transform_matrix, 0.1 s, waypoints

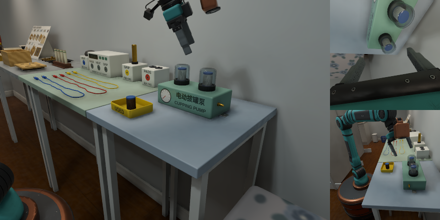R 560 -460 222, 33 -31 -89, 89 41 19, 101. Camera -52 -805 275, 76 54 -36, 58 -81 1
matrix: -0.311 0.891 0.332 0.560 0.855 0.414 -0.311 -0.460 -0.414 0.187 -0.891 0.222; gripper: 0.101

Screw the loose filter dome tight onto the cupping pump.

matrix: -0.573 0.686 0.448 0.526 0.549 0.727 -0.411 -0.428 -0.608 0.011 -0.794 0.226
